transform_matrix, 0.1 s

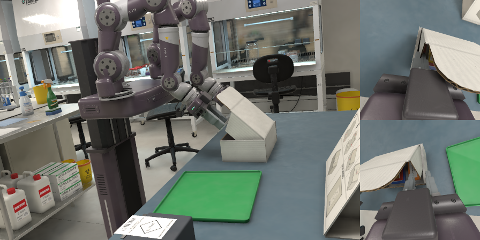R 395 -87 147, 67 17 -73, 8 -98 -16, 30. L 408 135 126, 72 2 -69, 7 -100 4, 2. Base. Camera 803 -1218 461, -43 87 -23, 90 41 -14
right matrix: 0.742 0.079 0.666 0.395 -0.048 -0.984 0.170 -0.087 0.669 -0.158 -0.726 0.147; gripper: 0.030
left matrix: 0.690 0.071 0.720 0.408 0.081 -0.996 0.021 0.135 0.719 0.044 -0.693 0.126; gripper: 0.002
base: 0.000 0.000 0.000

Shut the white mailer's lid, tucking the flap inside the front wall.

right matrix: 0.814 0.146 0.562 0.402 0.101 -0.989 0.109 -0.127 0.572 -0.032 -0.820 0.153
left matrix: 0.690 0.073 0.720 0.407 0.084 -0.996 0.021 0.134 0.718 0.046 -0.694 0.126; gripper: 0.000
